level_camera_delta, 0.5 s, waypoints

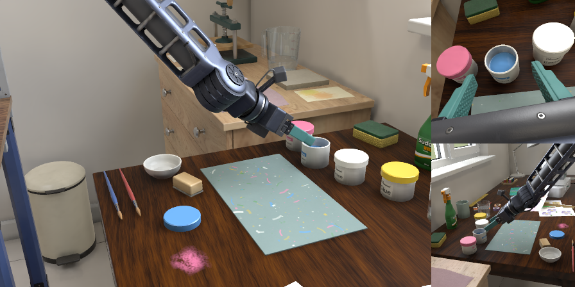R 162 398 945, 73 59 34, 42 0 -91, 78. Camera 486, -1 40 91, 100 3 0

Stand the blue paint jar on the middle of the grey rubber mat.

R553551528500500500500
